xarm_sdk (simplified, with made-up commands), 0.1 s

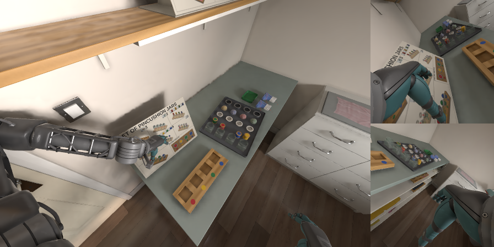R 384 -329 140, 0 0 -100, 100 1 0, 96, tips 15 -12 123, 21 106 124, 4 106 125, -13 107 122. L 394 285 166, 1 1 -100, -100 0 -1, 96, tips 15 12 123, 21 -106 124, 4 -106 125, -13 -107 122. Base. Head 30 53. Camera 225 37 751, 53 30 -79, 50 -87 0
right.set_servo_cartesian([383.8, -328.7, 140.0, 179.8, -0.1, 90.5])
right.set_gripper_position(850)
right.move_thumb(15.0, -12.1, 123.1)
right.move_index(21.1, 105.7, 124.2)
right.move_middle(4.0, 106.4, 125.3)
right.move_ring(-12.5, 106.8, 121.6)
left.set_servo_cartesian([394.0, 285.1, 165.6, -179.5, 0.7, -89.9])
left.set_gripper_position(850)
left.move_thumb(15.0, 12.0, 123.1)
left.move_index(21.1, -105.7, 124.2)
left.move_middle(4.0, -106.2, 125.3)
left.move_ring(-12.6, -106.9, 121.5)
base.move(0.0, 0.0, 0.0)
head.move(29.9, 52.6)

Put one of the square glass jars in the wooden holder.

right.set_servo_cartesian([383.4, -329.5, 140.1, 179.8, -0.1, 90.5])
right.move_thumb(14.9, -12.0, 123.1)
right.move_index(21.1, 105.6, 124.3)
right.move_middle(3.9, 106.3, 125.3)
right.move_ring(-12.6, 106.7, 121.6)
left.set_servo_cartesian([393.6, 284.4, 165.3, -179.5, 0.7, -89.9])
base.move(6.6, -0.8, 1.0)
